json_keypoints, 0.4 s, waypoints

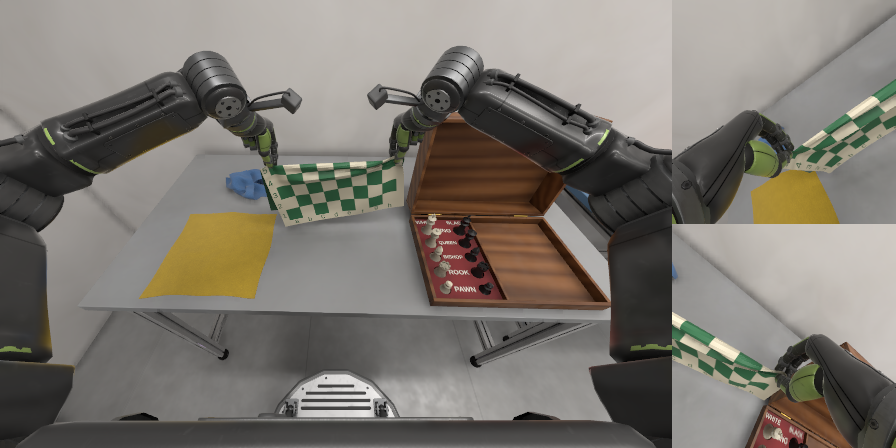R 577 -150 226, 1 0 -100, 100 2 1, 0, tips 17 44 122, 23 58 124, 5 55 123, -10 43 56, -22 42 51. L 562 157 223, 1 0 -100, -100 -3 -1, 0, tips 16 -45 122, 23 -54 124, 5 -53 123, -10 -43 56, -22 -41 51. Base. Head 0 49. Camera 102 0 529, 66 0 -75, 0 -100 0
{"right": {"points": [576.2, -150.0, 345.6, 566.9, -150.1, 225.6, 586.9, -149.7, 225.7], "thumb": [16.9, 44.3, 121.7], "index": [23.5, 57.7, 124.5], "middle": [5.3, 54.6, 123.1], "ring": [-10.0, 42.8, 55.6], "little": [-22.1, 41.8, 50.8]}, "left": {"points": [561.7, 156.8, 343.2, 552.3, 156.6, 223.2, 572.3, 157.1, 223.3], "thumb": [15.6, -45.0, 121.7], "index": [23.4, -54.0, 124.3], "middle": [5.3, -52.5, 123.3], "ring": [-10.2, -42.6, 56.3], "little": [-21.9, -41.4, 51.2]}, "base": [0.0, 0.0, 0.000], "head": [-0.001, 0.850]}

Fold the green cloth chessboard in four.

{"right": {"points": [577.7, -150.0, 351.6, 568.9, -150.1, 231.5, 588.9, -149.7, 231.7], "thumb": [18.0, 63.8, 111.9], "index": [21.4, 46.3, 119.8], "middle": [5.2, 46.1, 118.6], "ring": [-10.1, 42.9, 55.6], "little": [-21.7, 41.6, 51.0]}, "left": {"points": [561.6, 156.6, 349.2, 552.3, 156.6, 229.2, 572.3, 157.1, 229.3], "thumb": [18.0, -64.6, 111.7], "index": [21.4, -43.4, 120.3], "middle": [5.1, -44.0, 118.9], "ring": [-9.8, -41.3, 57.4], "little": [-21.5, -41.4, 51.1]}, "base": [-0.2, -0.1, 0.000]}
